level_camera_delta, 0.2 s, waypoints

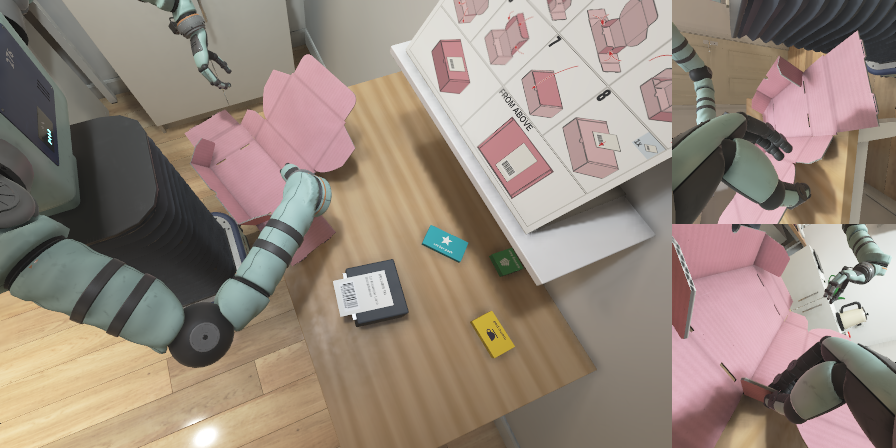R -84 698 396, 19 95 24, -59 -9 80, 0, tips 14 29 104, 18 38 104, 3 44 101. L -287 645 689, 57 82 2, 0 -3 100, 37, tips 12 -15 104, 18 -64 105, 4 -65 105. Base. Camera 1506, 1 92 39, 100 -1 0

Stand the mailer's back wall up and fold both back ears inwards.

R486507487515492467500t507523490i497483490m500501501 L506536466504522485501t500500500i500500500m500500500 B500501500
